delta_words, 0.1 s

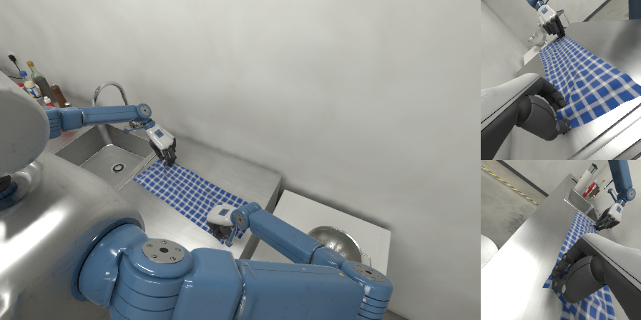R -57 1070 581, -1 100 2, -81 -1 58, 0, tips 21 48 174, 32 65 176, 5 62 174, -14 58 84, -30 58 76. L -380 1067 1019, 0 100 -1, -83 1 55, 28, tips 22 -48 176, 33 -97 177, 9 -97 177, -14 -58 92, -31 -56 83. Camera 1149, 2 72 69, 100 -3 0

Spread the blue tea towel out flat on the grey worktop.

R left 1 up 1 near 2 tipaway 0t503525492i496489495m503493496r499501496l500501497 L down 3 tipaway 0 open 2t500502501i500501500m500500500r500500500l500500500
